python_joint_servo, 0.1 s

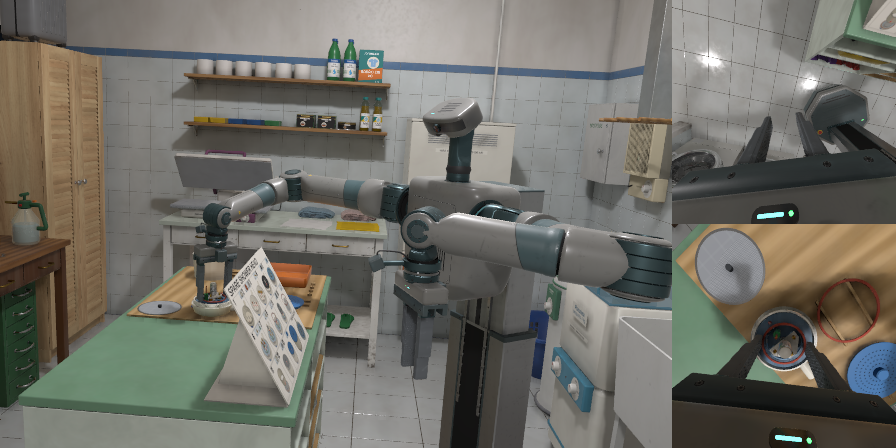R joints 95 69 -107 98 -95 79 106, 563 -526 69, 1 -8 -100, -97 -23 1, 81. L joints 109 75 -100 129 -82 93 -136, 437 393 200, 0 0 -100, -17 -99 0, 44. Torso joints 733. Base. Camera 1033 1199 640, -45 -87 -18, -89 45 5
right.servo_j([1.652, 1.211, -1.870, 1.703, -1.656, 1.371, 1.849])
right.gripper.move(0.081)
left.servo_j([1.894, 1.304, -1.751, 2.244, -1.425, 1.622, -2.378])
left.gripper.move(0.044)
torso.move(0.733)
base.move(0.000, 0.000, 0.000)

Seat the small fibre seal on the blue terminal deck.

right.servo_j([1.644, 1.210, -1.871, 1.694, -1.662, 1.362, 1.843])
right.gripper.move(0.070)
